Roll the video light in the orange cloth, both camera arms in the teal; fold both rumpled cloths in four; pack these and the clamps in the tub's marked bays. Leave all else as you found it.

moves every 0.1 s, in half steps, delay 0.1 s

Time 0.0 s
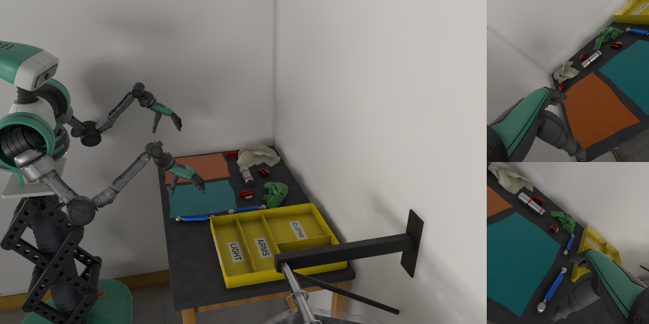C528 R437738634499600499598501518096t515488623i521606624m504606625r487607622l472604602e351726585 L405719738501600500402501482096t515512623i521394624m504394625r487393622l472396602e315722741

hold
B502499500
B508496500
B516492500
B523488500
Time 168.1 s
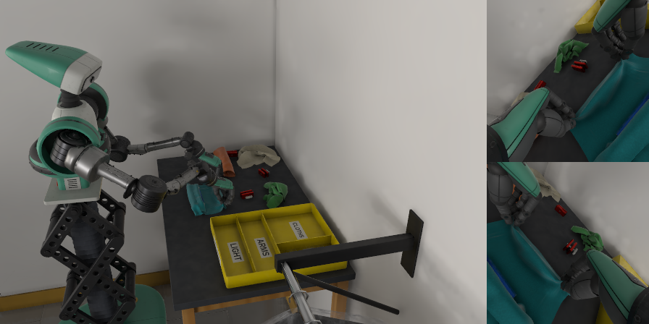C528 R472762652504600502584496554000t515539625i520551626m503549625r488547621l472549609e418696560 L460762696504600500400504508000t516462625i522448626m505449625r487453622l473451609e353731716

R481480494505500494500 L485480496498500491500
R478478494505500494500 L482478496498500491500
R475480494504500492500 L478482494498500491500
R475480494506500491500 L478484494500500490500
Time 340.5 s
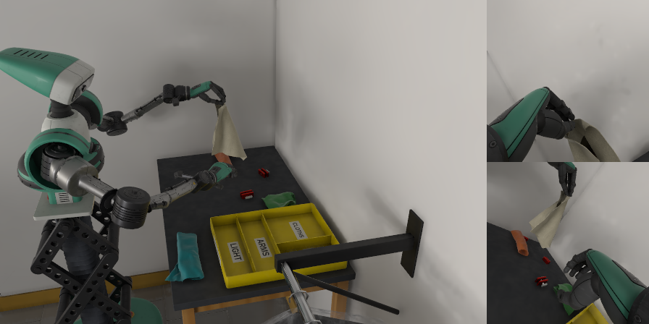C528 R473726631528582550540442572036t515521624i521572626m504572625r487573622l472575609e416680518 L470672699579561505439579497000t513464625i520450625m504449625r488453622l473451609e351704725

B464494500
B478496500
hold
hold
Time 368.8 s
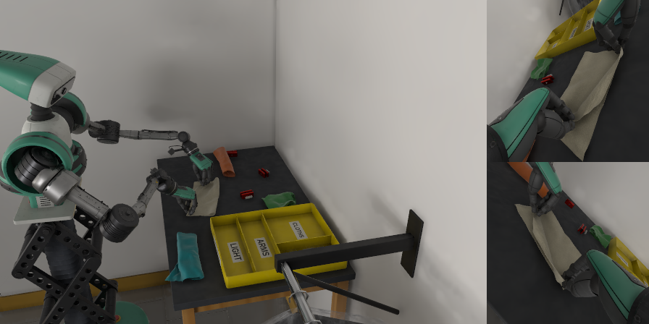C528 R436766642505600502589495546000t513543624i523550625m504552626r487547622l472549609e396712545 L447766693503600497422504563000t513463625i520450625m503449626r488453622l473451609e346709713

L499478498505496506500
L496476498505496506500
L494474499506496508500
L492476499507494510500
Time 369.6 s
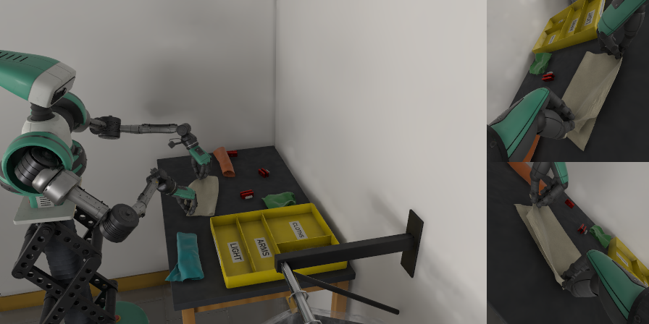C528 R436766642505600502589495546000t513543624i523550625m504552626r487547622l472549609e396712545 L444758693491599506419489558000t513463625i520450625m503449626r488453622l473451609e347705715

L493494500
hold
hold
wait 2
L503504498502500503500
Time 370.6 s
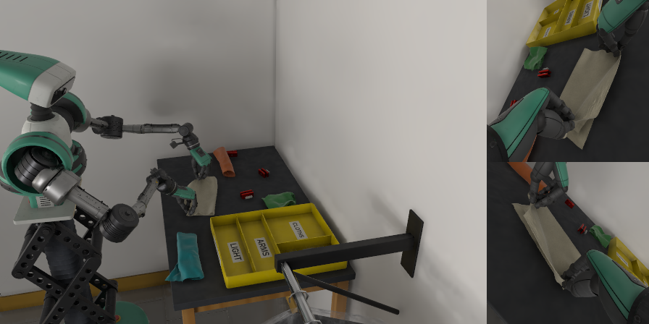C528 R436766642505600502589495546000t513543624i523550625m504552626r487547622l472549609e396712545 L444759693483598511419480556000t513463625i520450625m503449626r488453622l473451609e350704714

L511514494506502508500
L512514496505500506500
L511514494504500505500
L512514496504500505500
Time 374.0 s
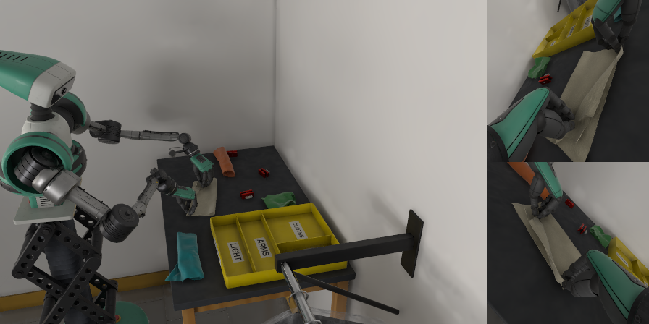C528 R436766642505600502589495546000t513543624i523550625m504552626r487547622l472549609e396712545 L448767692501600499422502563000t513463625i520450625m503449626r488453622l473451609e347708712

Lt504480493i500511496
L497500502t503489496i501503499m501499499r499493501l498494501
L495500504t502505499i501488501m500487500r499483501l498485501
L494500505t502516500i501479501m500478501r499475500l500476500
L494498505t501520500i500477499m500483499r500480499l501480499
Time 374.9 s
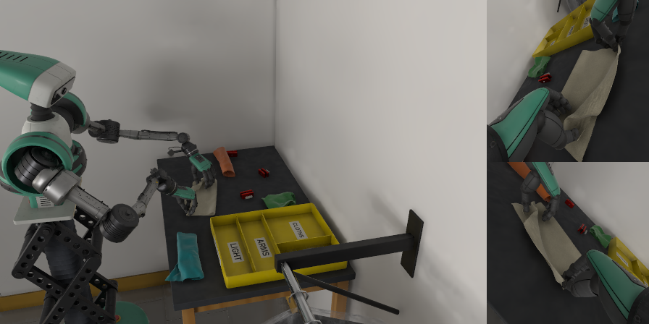C528 R436766642505600502589495546000t513543624i523550625m504552626r487547622l472549609e396712545 L446767693501600499422502563039t515480624i521426625m504426625r487425622l472424609e346708713

L494500505
L494500505
L494500505
L494502505
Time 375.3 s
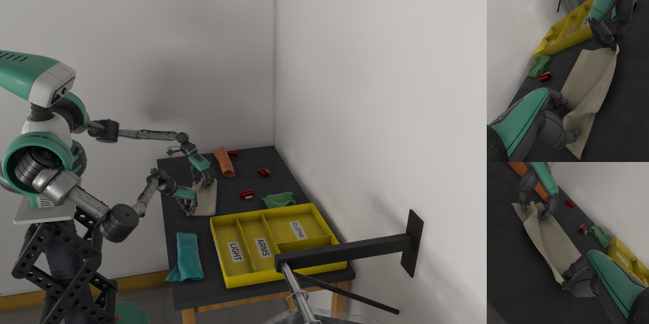C528 R436766642505600502589495546000t513543624i523550625m504552626r487547622l472549609e396712545 L445767694501600499422502563040t515481624i521426625m504426625r488425622l473423609e345708714

L495502504
L497502502
L498502501
hold
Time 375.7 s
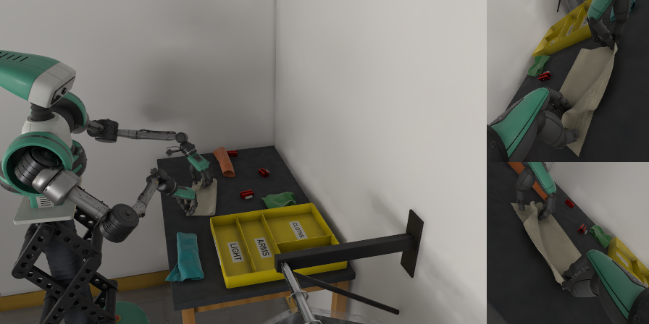C528 R436766642505600502589495546000t513543624i523550625m504552626r487547622l472549609e396712545 L444768695501600499422502563040t515481624i521426625m504426625r488425622l473423609e344708714

L500502500
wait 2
R499500498t504519492 L498494501
R496500498t503511495i498495498m500498497r500506500l499505501 L498488501499500498500
R495500496t503494499i499511502m500509499r500514501l499514501 L498484501
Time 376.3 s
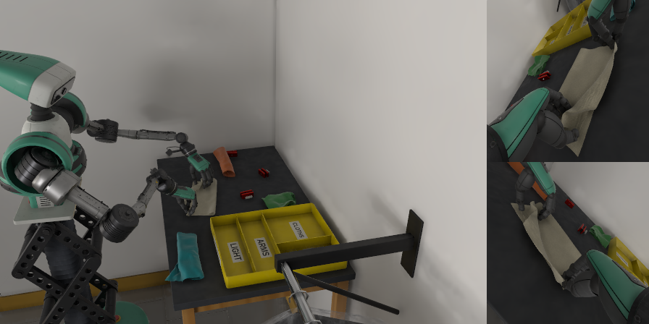C528 R436766642505600502589495546000t513543624i523550625m504552626r487547622l472549609e396712545 L444768695501600499422502563040t515481624i521426625m504426625r488425622l473423609e344708714

R492500496t502483500i500518501m500515499r499521500l500520500 L497484500
R492500496t504482501i499521500m500515500r500516500 L497482500
R493500498i499512498m500510500r501509499l501507499 L500482500
R495500496t500495500i499506499r501504500l501504499e504494495 L500482500499500498500
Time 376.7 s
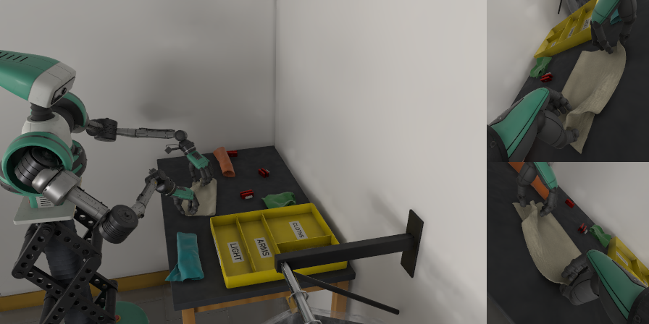C528 R435766641505600502589495546020t515529624i522564627m504565625r486566622l471568610e396713544 L443765695502600499422502563040t515481624i521426625m504426625r488425622l473423609e343707715

R495500496i500501500m500501500 L500482500
R495498496r500501500 L498482501
R493500498 L498484501
hold
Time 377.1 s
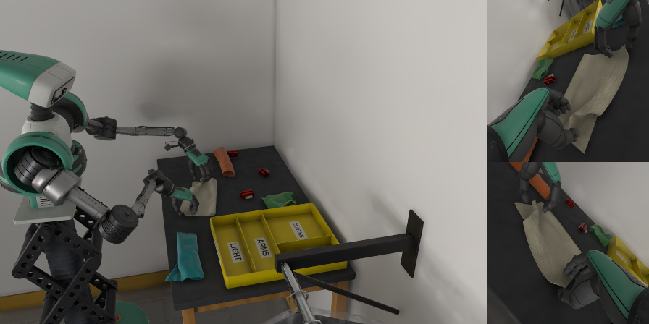C528 R434766641505600502589495546030t515524624i521569626m504569625r487570622l472571609e396712543 L443761695503600498422503563040t515481624i521426625m504426625r488425622l473423609e342706716

hold
hold
R500486500500496500500t500498500i500502500m500502500r500502500l500503500 L493480508496496495500
R501472502500490500500t500492500i500508500m500508500r500508500l500508500 L485462516493494490500
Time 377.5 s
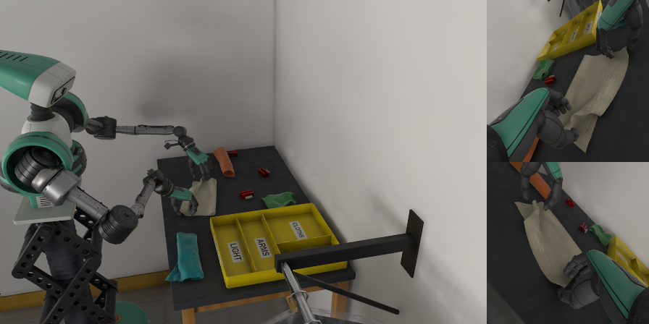C528 R433766640505600502589495546030t515524624i521569626m504569625r487570622l472572609e396712543 L443760696503600498422503563040t515481624i521426625m504426625r488425622l473423609e342706717

R502458503500486500500t500487500i500513500m500513500r500513500l500512500 L475444526489492486500
R504454505500484500500t500487500i500513500m500513500r500513500l501511500 L472440529488490484500
R505460506500480500500t500491500 L474444529488490484500
R507474510500476500500 L479458526489492486500
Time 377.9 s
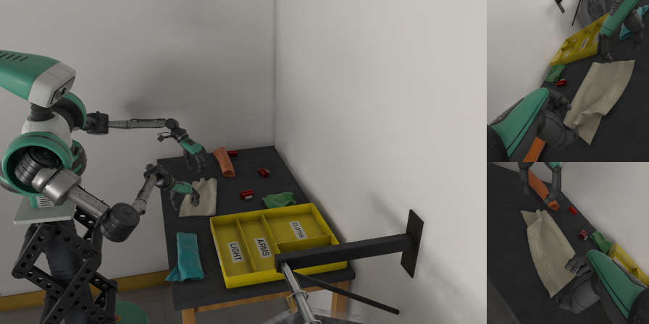C528 R434758641504600503584495555057t515511624i521583626m504583625r487584622l473585609e398709541 L439749701513599491419516557040t515481624i521426625m504426625r488425622l473423609e333702722

R510484513500472500500l500502500 L482470523493494490500
R511488514500470500500l499502500 L484478522495496494500
R510490517498468501500 L486480521496498495500
R511492522498466501500 L484482519496498495500
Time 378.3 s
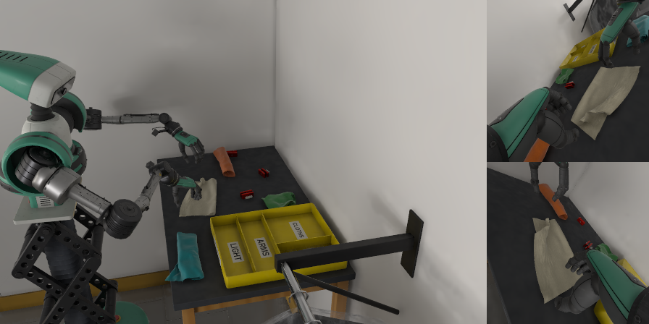C528 R435755643504600503573495568062t515508624i521585626m504585625r487586622l473588609e401706541 L436743705520597487418524553040t515481624i521426625m504426625r488425622l473423609e325698725

R513494528498466501500 L486482521496496495500
R514494532500466500500 L487482520497496492500
R515494536500468500500 L489484518
R518494537500468500500 L488486514496498495500e483482508
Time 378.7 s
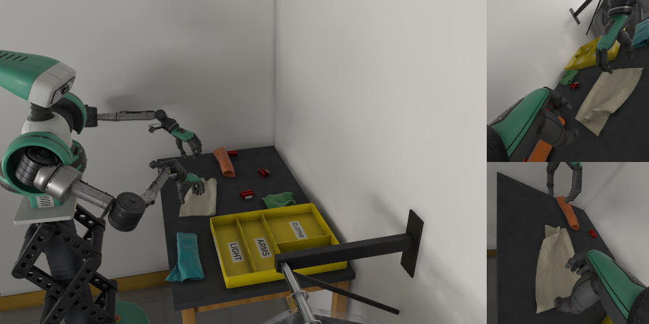C528 R438753650502600503552497585062t515508624i521585626m504585625r487586622l472588609e404702544 L433739709525596485418529550040t515481624i521426625m504426625r488425622l473423609e320695726

R520494540500466500500 L490488513496496495500
R521496544500466500500 L491490514496496495500
R522496549500468500500 L491492512496498495500
R523496550500468500500 L491492512495498494500
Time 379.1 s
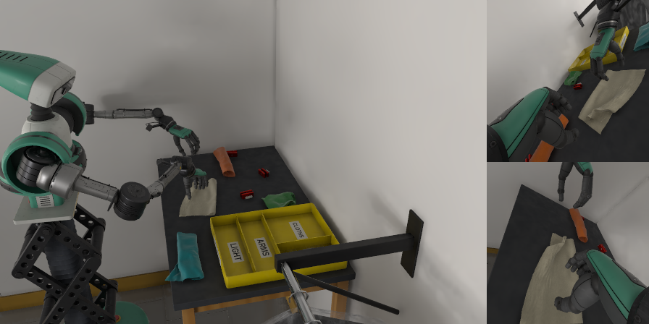C528 R442753658501600502531498595062t515508624i521585626m504585625r487586622l472588609e406698554 L431737712528595484418533547040t515481624i521426625m504426625r488425622l473423609e317692728

R524496549499470498500 L494496509498498494500
R522498546499472498500 L495498506498496494500
R517500540499478498500e490478573
R513500530500482500500e490476560 L498498501
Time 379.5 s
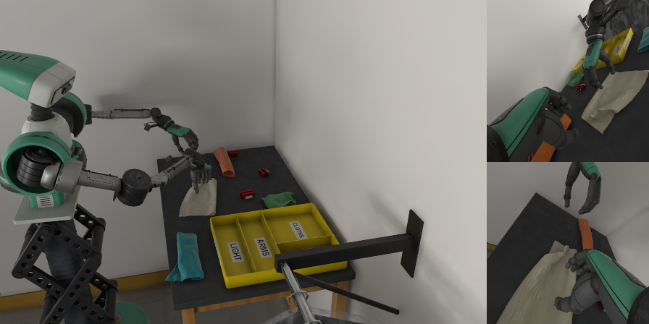C528 R446752668500600502510498599062t515508624i521585626m504585625r487586622l472588609e405695569 L430736714533593482419537545040t515481624i521426625m504426625r488425622l473423609e314692727

R509498516e494484535 L500498500499500498500
hold
hold
hold
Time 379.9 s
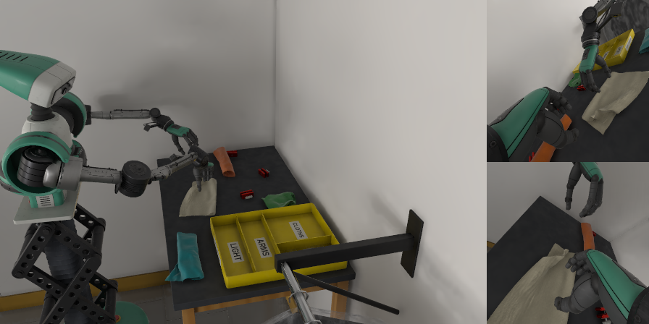C528 R448752671499600502505498600062t515508624i521585626m504585625r487586622l472588609e404692578 L430736714533592482419538544040t515481624i521426625m504426625r488425622l473423609e313693727

hold
hold
R492498486t500506500i500495500m500494500r500495500l500494500 L507506492502498506500t500498500i500501500m500501500r500504500l500504500
R483496470500504500500t500511500i500490500m500489500r500489500l500488500e520502443 L515514484506496511500t500493499i500503500
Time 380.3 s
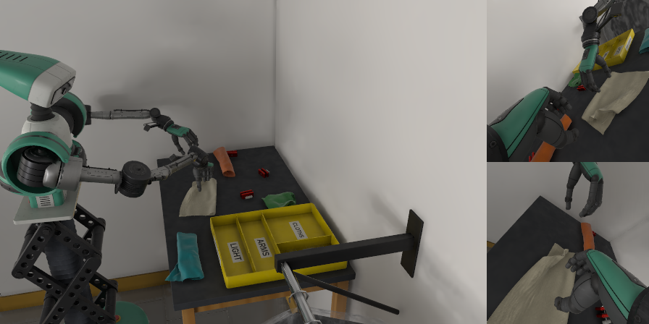C528 R448752671499600502505498600061t515508624i521585626m504585625r487586622l472588609e404692577 L430736714533593482419538544040t515481624i521426625m504426625r488425622l473424609e313693727

R474496452500506500500t500512500i500489500m500488500r500488500l500488500 L524522472506494515500t500497500i500502500m500502500r500502500l500502500
R468496444500506500500t500510500m500495500r500493500l500496500 L529530466508494517500t500497500m500501500r500501500l500501500
R464498442500506500500t500503500i500494500m500495500r500494500l500495500 L532534463509492518500t500492498i500504499m500503499
R462498446500506500500t500503500 L534536465510492520500t499500500i500501500m501500500
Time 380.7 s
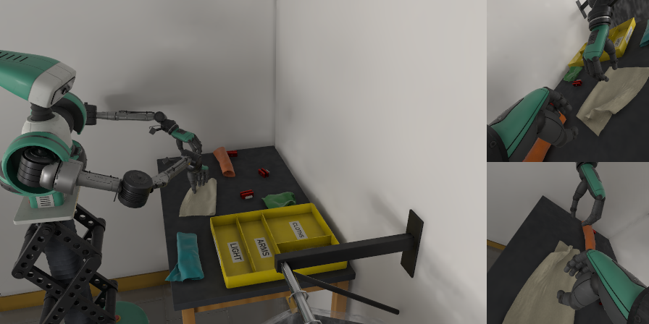C528 R442751662501600502509498600037t515521625i521573626m504573625r487574622l472576609e407693563 L435742708523596487414526543033t515476624i521428625m504427625r488428622l473427609e319693727

R462504449500508500500t500501500m500499500 L534536465509494518500t500495499i500503500m500502500
R462510453498508501500t501508498i500495498m500498499 L534538462509494518500t500505501i500499500
R461520454500508503500t500502500i500499500m500499500 L534540462509494516500
R463528458500508503500i500501500 L535540464509496516500t500504501i500499500
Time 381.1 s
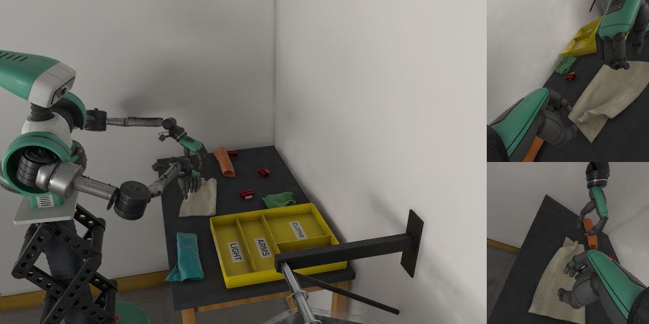C528 R435753652501600501514498599028t515526624i521568625m504570625r487570622l472572609e408694548 L441750701510599495409512540029t515474624i521430625m504429625r488429622l473427609e330699724

R469528466500506500500 L528534471507498512500
R478520477500504500500t500499500 L519524478504498509500
R487512490 L508514491
hold
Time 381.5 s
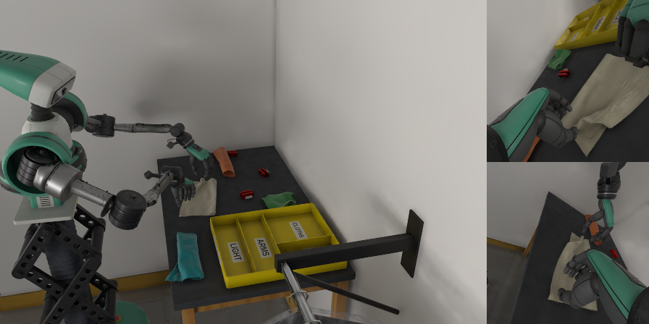C528 R429758645501600502518498598031t515524624i521570625m504570625r487570622l472572609e406697540 L446756696502600499408502539032t515477624i521430625m504430625r488429622l473427609e340704719

R500500500 L500500500
hold
hold
hold
L499510496
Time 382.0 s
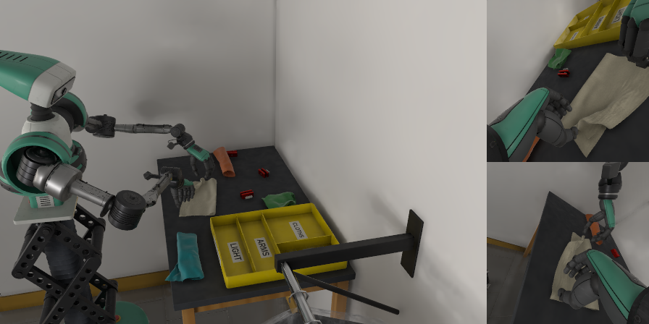C528 R429758645501600502518498598031t515524624i521570625m504570625r487570622l472572609e405697540 L446756696502600499408503539032t515477624i521430625m504430625r488429622l473427609e341704718

L500520493
L501528492
L501526492
L501526492501500502500
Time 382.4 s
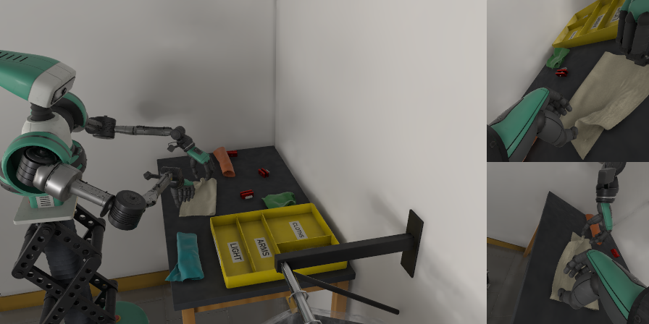C528 R429758645501600502518498598031t515524624i521570625m504570625r487570622l472572609e405697540 L446759695502600499408503539032t515477624i521430625m504430625r488429622l473427609e341706717

L501526492
L503526490
L501526492
L501516494
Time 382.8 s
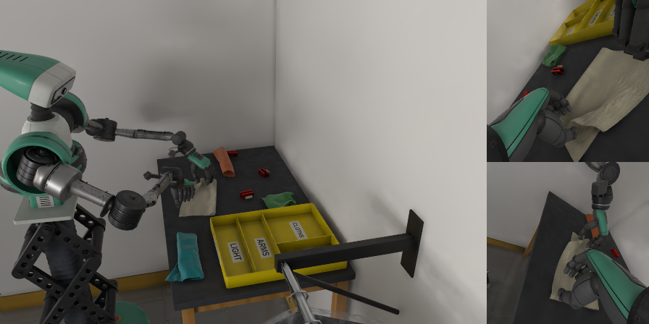C528 R429758645501600502518498598031t515524624i521570625m504570625r487570622l472572609e406697540 L447765693502600499408502539032t515477624i521430625m504430625r488429622l473427609e342708715

hold
hold
L500500500
L500502500
L500506500
